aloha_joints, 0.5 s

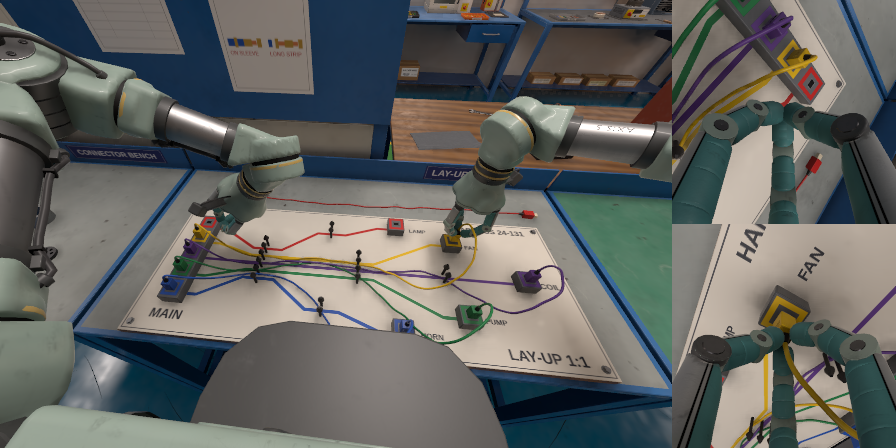R joints 104 43 -109 102 -110 94 29, 498 -228 903, 0 1 -100, -100 -1 0, 7, tips 0 -9 145, 12 7 146, -11 6 147. L joints 111 30 -122 118 -140 128 119, 446 284 934, 10 64 -76, 12 76 64, 0, tips 0 7 146, 7 -4 147, -6 -4 147. Torso joints 309. Base. Camera 101 8 1341, 66 7 -75, 10 -99 0
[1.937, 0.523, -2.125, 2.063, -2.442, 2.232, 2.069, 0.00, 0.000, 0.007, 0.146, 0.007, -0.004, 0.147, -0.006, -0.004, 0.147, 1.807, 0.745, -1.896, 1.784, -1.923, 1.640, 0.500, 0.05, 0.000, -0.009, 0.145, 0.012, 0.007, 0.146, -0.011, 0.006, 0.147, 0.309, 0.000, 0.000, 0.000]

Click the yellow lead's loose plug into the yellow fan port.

[1.935, 0.520, -2.126, 2.051, -2.440, 2.229, 2.062, 0.00, 0.000, 0.003, 0.145, 0.003, -0.001, 0.144, 0.000, -0.001, 0.145, 1.772, 0.734, -1.906, 1.766, -1.942, 1.612, 0.509, 0.00, 0.000, 0.002, 0.139, -0.006, -0.003, 0.136, 0.006, -0.004, 0.136, 0.308, 0.000, 0.000, 0.000]
